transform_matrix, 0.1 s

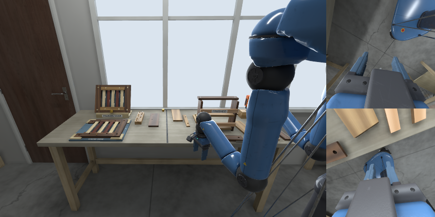R 333 -306 83, 1 -1 -100, -53 -85 0, 33. L 349 218 82, 1 0 -100, -100 0 -1, 71. Base. Camera -220 657 648, 86 -33 -38, -35 -93 0
right matrix: 0.848 -0.529 0.014 0.333 -0.529 -0.849 -0.006 -0.306 0.015 -0.003 -1.000 0.083; gripper: 0.033
left matrix: 0.004 -1.000 0.011 0.349 -1.000 -0.004 -0.004 0.218 0.004 -0.011 -1.000 0.082; gripper: 0.071
base: 0.000 0.000 0.000

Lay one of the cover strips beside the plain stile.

right matrix: 0.848 -0.529 0.011 0.335 -0.529 -0.848 -0.004 -0.307 0.012 -0.003 -1.000 0.082
left matrix: 0.004 -1.000 0.009 0.351 -1.000 -0.004 -0.002 0.217 0.002 -0.009 -1.000 0.081
base: 0.020 -0.008 0.000
